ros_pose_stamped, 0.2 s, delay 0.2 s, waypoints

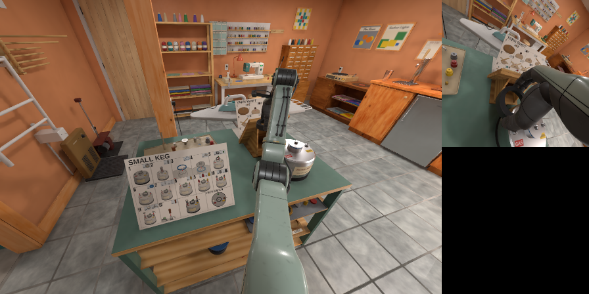R 642 531 302, -1 0 -100, 69 72 0, 79, tips 20 8 149, 30 105 150, 9 105 150, -13 52 68. Base. Head 57 36. Camera 78 74 652, 44 68 -59, 84 -54 0
pose: {position: {x: 0.6418, y: 0.5306, z: 0.3018}, orientation: {x: -0.372, y: -0.928, z: 0.000, w: 0.003}}
gripper: {position: 0.0785}
thumb: {thumb_x: 0.0201, thumb_y: 0.0075, thumb_z: 0.1487}
index: {index_x: 0.0299, index_y: 0.1051, index_z: 0.1498}
middle: {middle_x: 0.0090, middle_y: 0.1052, middle_z: 0.1497}
ring: {ring_x: -0.0134, ring_y: 0.0520, ring_z: 0.0678}
base: {forward: 0.0000, left: 0.0000, turn_left: 0.000}
head: {pan: 0.995, tilt: 0.628}

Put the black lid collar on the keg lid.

pose: {position: {x: 0.7201, y: 0.4759, z: 0.2788}, orientation: {x: -0.425, y: -0.905, z: -0.002, w: 0.000}}
gripper: {position: 0.0642}
thumb: {thumb_x: 0.0209, thumb_y: 0.0245, thumb_z: 0.1484}
index: {index_x: 0.0286, index_y: 0.0970, index_z: 0.1498}
middle: {middle_x: 0.0095, middle_y: 0.0962, middle_z: 0.1487}
ring: {ring_x: -0.0134, ring_y: 0.0520, ring_z: 0.0679}
head: {pan: 0.993, tilt: 0.628}
